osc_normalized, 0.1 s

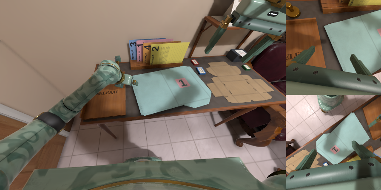R 421 -287 403, 3 11 -99, 28 95 12, 110. L 550 69 158, 54 -21 -82, -35 -94 1, 110. Base. Head -3 54. Camera 151 -4 573, 58 -3 -81, -5 -100 0

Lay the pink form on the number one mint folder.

[0.027, -0.009, -0.052, 0.048, 0.025, -0.150, -1.00, 0.000, 0.000, 0.000, 0.000, 0.000, 0.000, -1.00, 0.000, 0.000, 0.000, 0.000, 0.000]
